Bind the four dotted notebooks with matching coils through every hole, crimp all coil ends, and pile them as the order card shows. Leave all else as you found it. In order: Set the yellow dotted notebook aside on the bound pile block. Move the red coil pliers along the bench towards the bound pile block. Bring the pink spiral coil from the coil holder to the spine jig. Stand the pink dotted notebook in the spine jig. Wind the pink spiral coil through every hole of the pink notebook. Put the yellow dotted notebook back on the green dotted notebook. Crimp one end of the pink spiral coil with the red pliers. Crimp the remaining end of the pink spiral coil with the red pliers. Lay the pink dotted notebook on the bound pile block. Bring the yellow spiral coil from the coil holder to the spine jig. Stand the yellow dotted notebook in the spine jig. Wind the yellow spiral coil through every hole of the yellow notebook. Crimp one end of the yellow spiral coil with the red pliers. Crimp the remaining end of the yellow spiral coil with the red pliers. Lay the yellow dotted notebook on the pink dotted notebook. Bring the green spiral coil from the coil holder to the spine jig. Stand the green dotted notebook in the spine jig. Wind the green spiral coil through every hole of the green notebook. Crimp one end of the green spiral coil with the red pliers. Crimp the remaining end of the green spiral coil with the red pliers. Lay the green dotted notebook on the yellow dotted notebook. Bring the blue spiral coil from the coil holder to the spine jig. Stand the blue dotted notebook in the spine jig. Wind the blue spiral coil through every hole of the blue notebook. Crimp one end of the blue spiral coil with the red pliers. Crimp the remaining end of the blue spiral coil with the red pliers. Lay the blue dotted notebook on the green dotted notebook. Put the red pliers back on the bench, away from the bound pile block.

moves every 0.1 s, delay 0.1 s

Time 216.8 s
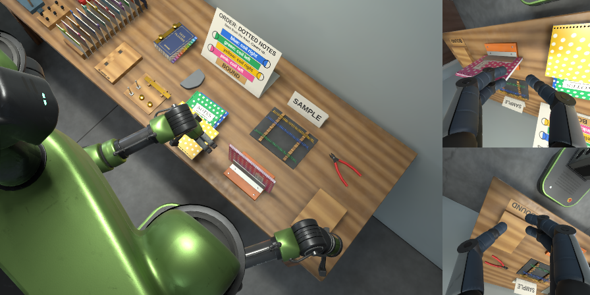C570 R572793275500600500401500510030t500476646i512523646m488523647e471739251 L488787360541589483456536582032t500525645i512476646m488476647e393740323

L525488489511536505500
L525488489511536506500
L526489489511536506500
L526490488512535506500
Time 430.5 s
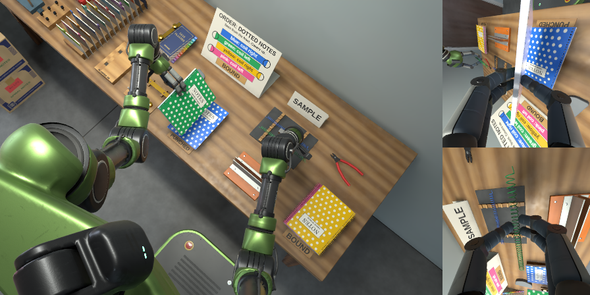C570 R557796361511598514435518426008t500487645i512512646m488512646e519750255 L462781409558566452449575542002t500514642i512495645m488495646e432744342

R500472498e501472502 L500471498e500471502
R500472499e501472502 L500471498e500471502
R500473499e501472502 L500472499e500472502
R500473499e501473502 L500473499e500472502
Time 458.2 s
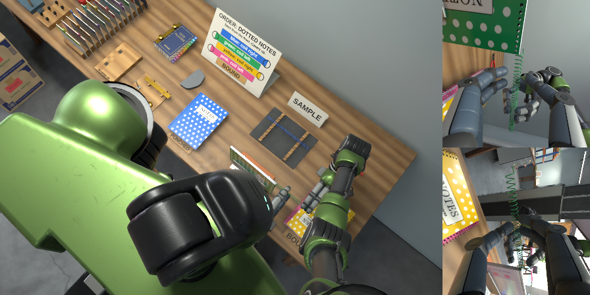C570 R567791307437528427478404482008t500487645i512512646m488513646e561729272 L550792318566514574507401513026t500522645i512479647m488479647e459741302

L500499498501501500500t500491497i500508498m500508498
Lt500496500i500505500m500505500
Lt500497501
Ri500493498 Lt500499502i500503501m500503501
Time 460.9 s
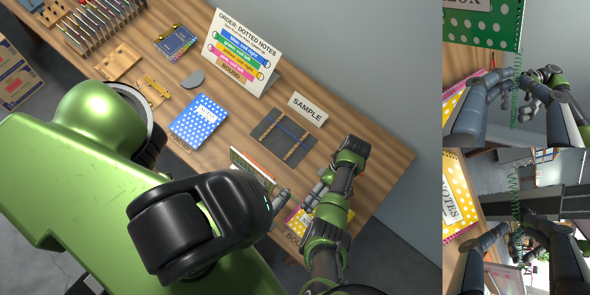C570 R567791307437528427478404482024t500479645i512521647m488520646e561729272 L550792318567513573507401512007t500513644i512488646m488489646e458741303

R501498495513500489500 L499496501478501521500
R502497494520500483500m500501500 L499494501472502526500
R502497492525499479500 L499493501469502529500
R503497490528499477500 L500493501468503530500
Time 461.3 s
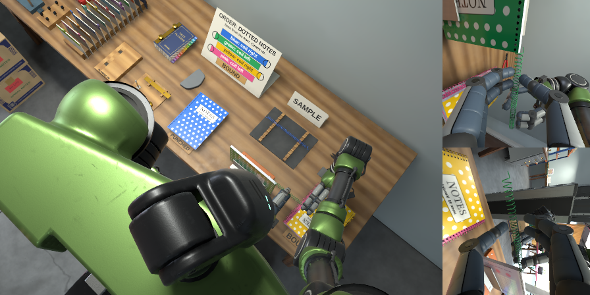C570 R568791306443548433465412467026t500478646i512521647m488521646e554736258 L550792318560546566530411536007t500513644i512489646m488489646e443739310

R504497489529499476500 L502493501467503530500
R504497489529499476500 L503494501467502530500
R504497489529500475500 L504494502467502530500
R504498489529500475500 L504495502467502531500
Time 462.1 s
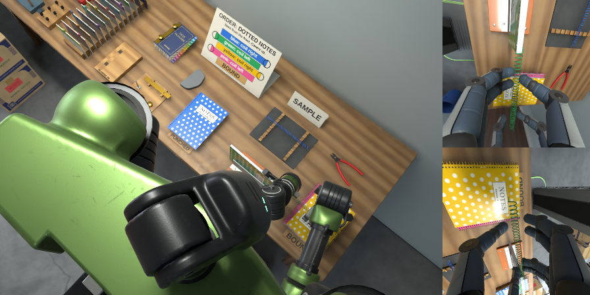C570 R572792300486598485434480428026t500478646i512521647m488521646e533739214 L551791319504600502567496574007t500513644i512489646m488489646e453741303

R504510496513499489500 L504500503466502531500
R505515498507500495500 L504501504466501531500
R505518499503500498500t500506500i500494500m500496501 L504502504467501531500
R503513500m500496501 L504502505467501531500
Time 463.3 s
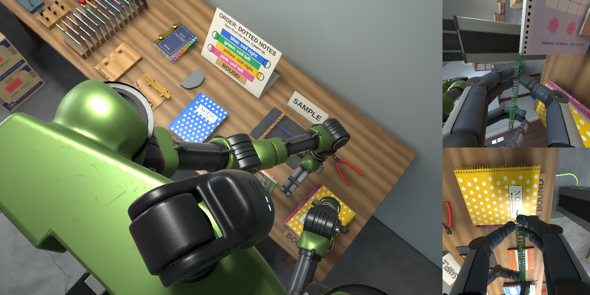C570 R575798299499600501433500426000t500492646i512507647m488509647e530737206 L552792321437535431525594524008t500513644i512489646m488489646e509722325

Rt500509496i500493497m500493497 Lt500502500i500498500m500498500
Rt500516491i500487494m500488494 Lt500503500i500496500m500497500
Rt500521487i500482491m500483491 Lt500503500i500496500m500496500
Rt500515492i500487494m500488495 Lt500506500i500493500m500494500
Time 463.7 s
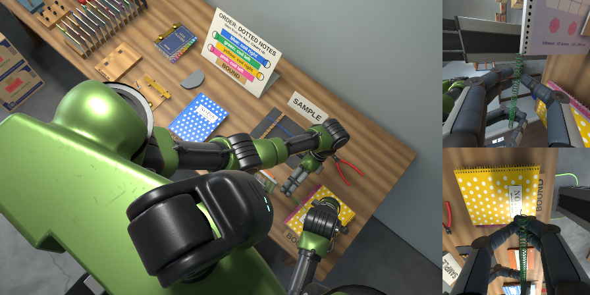C570 R575798299499600501433500426000t500498643i512503645m488504645e530737206 L552792320437535431525594524013t500516644i512486646m488486646e509722325

Rt500507497i500493497m500494498 Lt500504501i500494501m500494501
Rt500501500i500499499m500500501 Lt500503501
Rt500498501i500501501m500502501 Lm500497501
Ri500501500 Lt500501500
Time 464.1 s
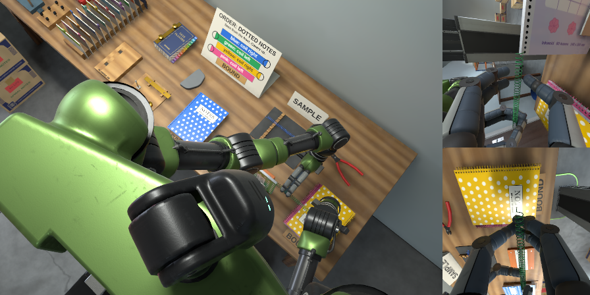C570 R575798299499600501433500426000t500497644i512504646m488504646e530737206 L552792320437535431525594524024t500521645i512480646m488481647e509722325

L498499499506500495500i500499500m500499500
Rt500507496i500494497m500495497 L498498499513500488500
Rt500515491i500487494m500488494 L497497498518500483500
Rt500519488i500483492m500484492 L496495497523500479500
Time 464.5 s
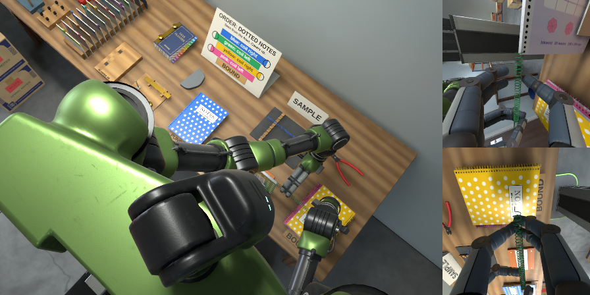C570 R575798299499600500433500426000t500497643i512504646m488504645e530737206 L552792321440545434532589532025t500522645i512479647m488479647e501728320

Rt500518489m500485492 L495495496528500475500
Ri500485492 L495495495532500471500
L495495495533500470500
L496495495533500469500
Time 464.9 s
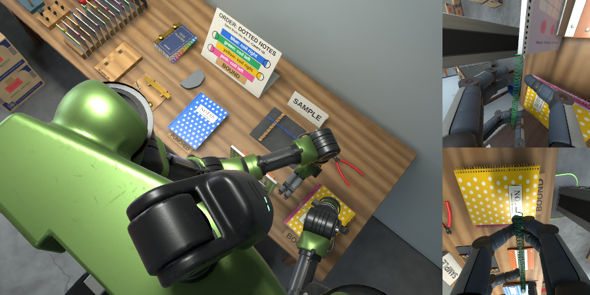C570 R575798299499600501433500426000t500500642i512502645m488502645e530737206 L552792320458579455554562557026t500522645i512479647m488479647e480738309

L496496495533500469500
L495497495533500469500
L495498495534500469500
L495499495534500470500
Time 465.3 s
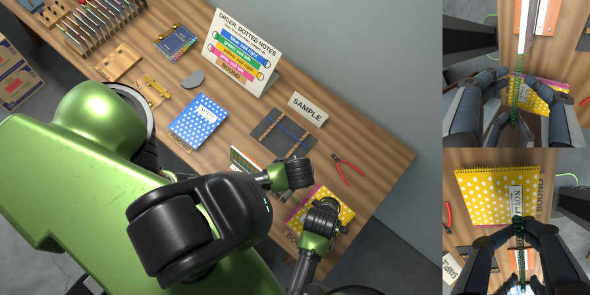C570 R575798299499600501433500426000t500500642i512502645m488502644e530737207 L551792319490599490568514572026t500522645i512479647m488479647e456741303

L495500494534500470500
L495501495533500469500
L496502495534501469500
L496503496534501469500
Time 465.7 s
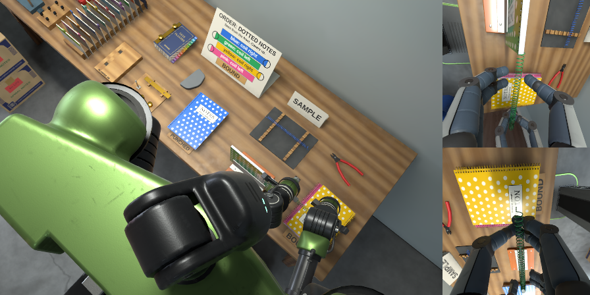C570 R575798299499600501433500426000t500500642i512502645m488502644e530737207 L550792319524593529563462568026t500522645i512479647m488479647e440739307

L497504496534501469500
L498504496534501468500
L500504496534501468500
L500503496533501469500
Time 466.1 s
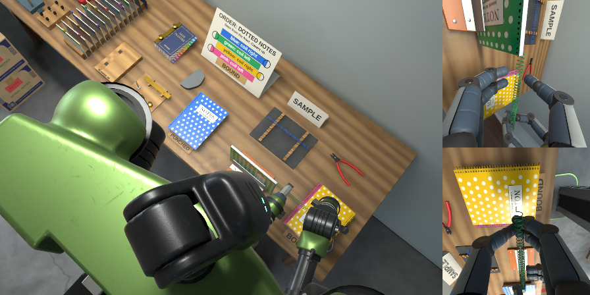C570 R575798299499600500433500426000t500500642i512502645m488502644e530737207 L550793318551561560543421544026t500522645i512479647m488479647e443739310

L500503496531501471500
L500503497526501476500
L500502497517501485500
L499501499508500493500
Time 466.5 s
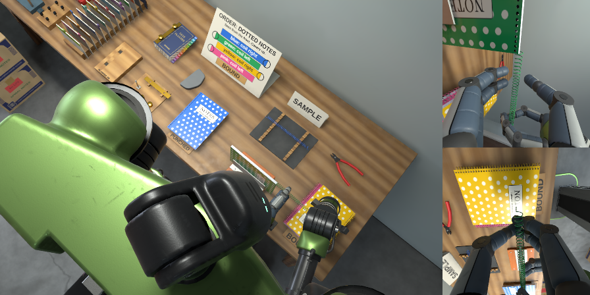C570 R575798299499600500433500426000t500500642i512502645m488502644e530737206 L550793318565518573514402512026t500522645i512479647m488479647e457741303

hold
hold
hold
hold
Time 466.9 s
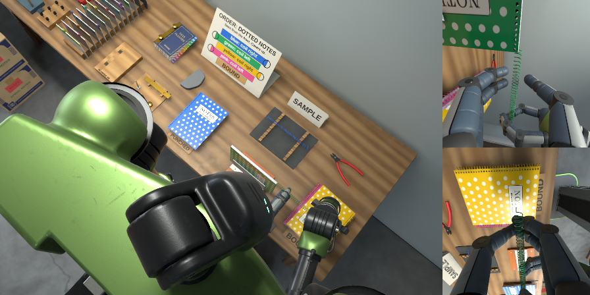C570 R575798299499600501433500426000t500500642i512502645m488502644e530737207 L550793318566513574510401508026t500522645i512479647m488479647e459741302

hold
hold
hold
hold
hold
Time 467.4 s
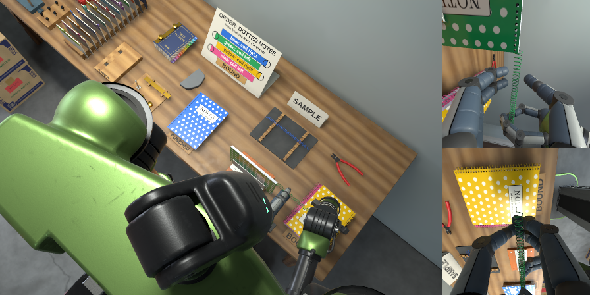C570 R575798299499600501433500426000t500500642i512502645m488502644e530737207 L550793318566513574511401508026t500522645i512479647m488479647e459741302

hold
L500500500500501501500
L501500500500502501500t500497500i500504500m500504500
Lt500496500i500505500m500505500
Lt500496500i500505500m500505500
Lt500496500i500505500m500505500
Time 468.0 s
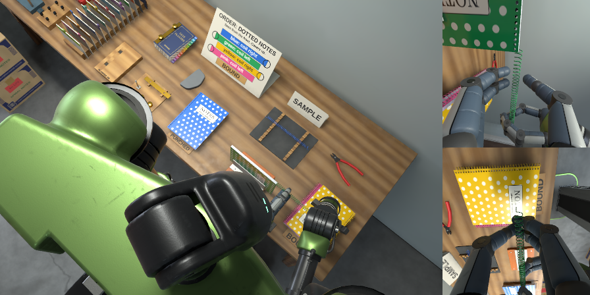C570 R575798299499600501433500426000t500500642i512502645m488502644e530737207 L551793318567514573512401508018t500519645i512483647m488483647e458741303

Lt500496500i500505500m500505500
Lt500496500
Lt500499499i500502499m500502499
Lt500494498i500505498m500505498
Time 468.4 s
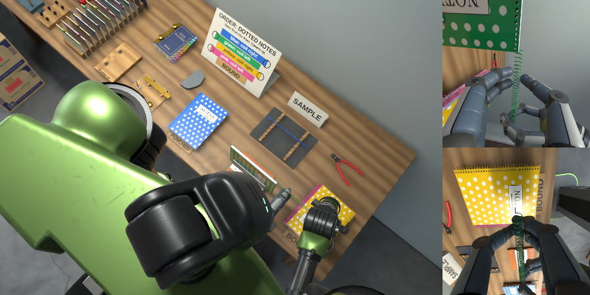C570 R575798299499600501433500426000t500500642i512502645m488502644e530737207 L551793318567514573512401508011t500515645i512487647m488487647e458741303

Lt500490496i500508497m500508497
Lt500488496i500509497m500509497
Lt500489496i500509497
Lm500509497
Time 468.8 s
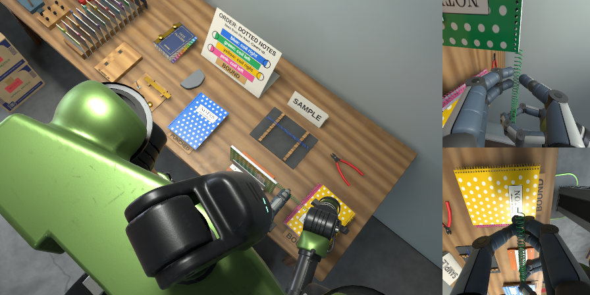C570 R575798299499600501433500426000t500500642i512502645m488502644e530737207 L551793318567514573512401508007t500513644i512488646m488489646e458741303

Lt500491497
Rt500511494i500490495m500491496 Lt500492497i500508497m500508497
Rt500505497i500495497m500496498 Li500507497m500507497
Rt500499501i500501500m500501501 Lt500493497i500506498m500506498
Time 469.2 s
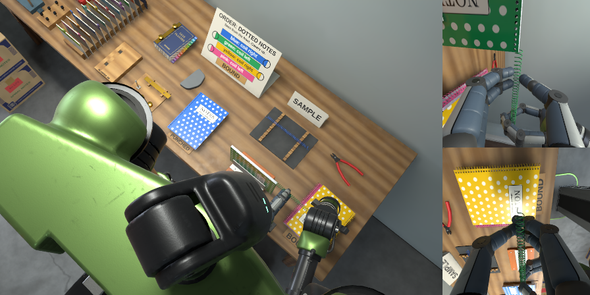C570 R575798299499600501433500426000t500498642i512503645m488503645e530737207 L551793318567514573512401508008t500513645i512488646m488489646e458741303

Rt500496502i500502501m500503501
Rt500497501m500503501 L500499500495500505500t500494498
Ri500501500 L500497501486499513500m500505498
L500495501476499521500i500505498
L499493501470500526500t500494498
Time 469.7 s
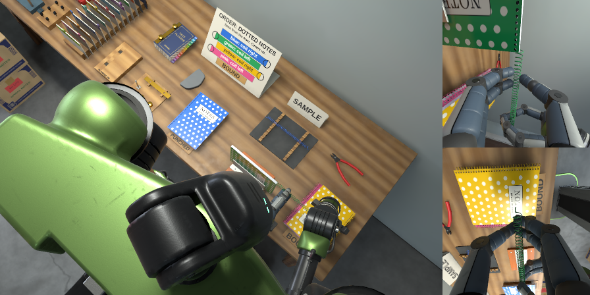C570 R575798299499600501433500426000t500496643i512504646m488506646e530737207 L551793318563531571523405521008t500514645i512488646m488489646e451740306

L500493501467500528500
Rm500499500 L501493502466500529500
L502493502466500529500
L503493502466500529500i500504499
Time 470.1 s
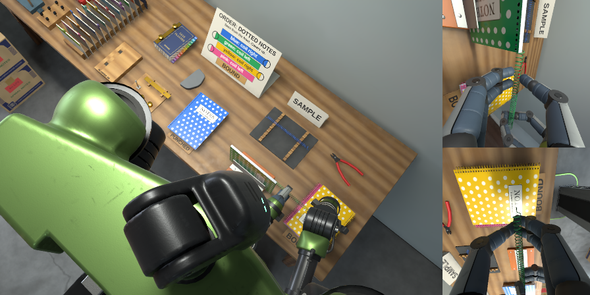C570 R575798299499600501433500426000t500496643i512504646m488506646e530737206 L551792319545574551551432554008t500514645i512489646m488488646e440739310

L504494502466501529500
L504495503466501530500t500495498
L504496503465501530500
L504497503465501530500
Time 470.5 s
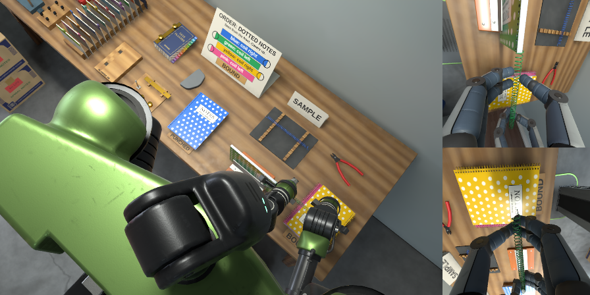C570 R575798299499600501433500426000t500496643i512504646m488505646e530737207 L551792319515598516566478572008t500514645i512488646m488488646e445740304

L505499503465501530500
Rm500499499 L505500503466501530500
Ri500499500 L504500504466501531500
L503500504466500531500
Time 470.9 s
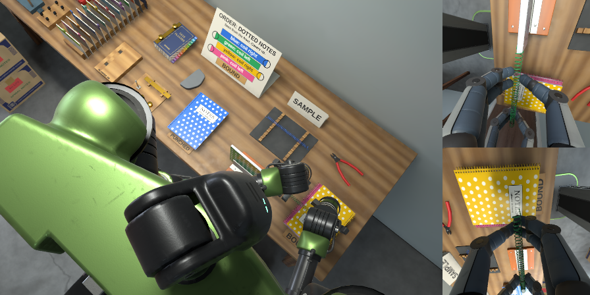C570 R575798299499600501433500426000t500496643i512504646m488505646e530737206 L552792320480595477565530570008t500514645i512488646m488488646e467740305

Rm500499500 L503501504465500531500
Rt500500501 L503502504465500530500
L502502503467500529500
Rt500501500 L501502503472500525500
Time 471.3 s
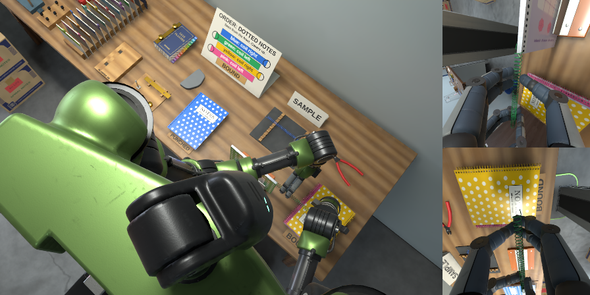C570 R575798299499600500433500426000t500496644i512504646m488505646e530737206 L553792320451566444546575548008t500514645i512488646m488489646e491734315

L501503502476500522500
L500503501479500518500
L499501500485500513500
Lt500496498i500504498m500504498
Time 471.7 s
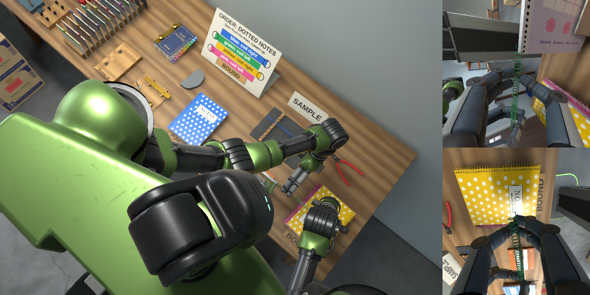C570 R575798299499600500433500426000t500496644i512504646m488505646e530737206 L553792321439536430526593525008t500514645i512488647m488489646e509722325

Lt500498499i500501499m500501499
Lt500501500i500499500m500499500
Lt500502500i500498500m500498500
Lt500503500i500496500m500497500
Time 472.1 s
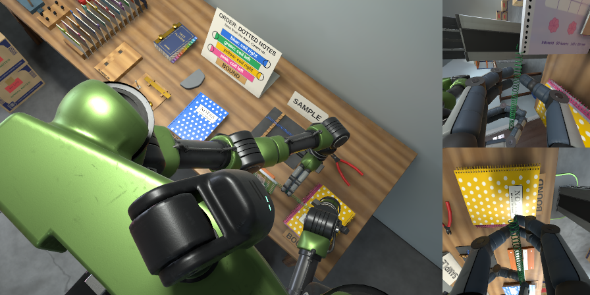C570 R575798299499600501433500426000t500496644i512504646m488505646e530737206 L553792321438534429524594524011t500515645i512487646m488487646e510721326

Lt500504500i500495500m500496500
Lt500506500i500493500m500493500
Lt500506500
Lt500503500m500495500
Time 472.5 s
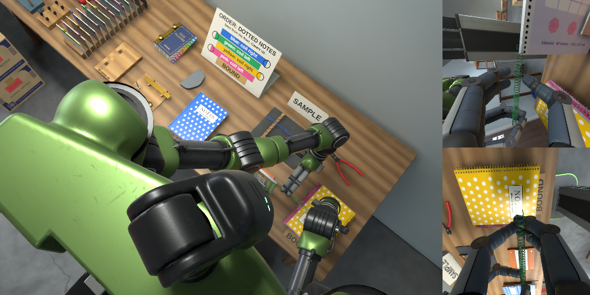C570 R575798299499600501433500426000t500496644i512504646m488505646e530737206 L553792321438534429524594524023t500521645i512481646m488482646e510721326

hold
L498500499501500499500
L498499499506500494500
Rt500503499i500497499m500497499 L498498499513500489500
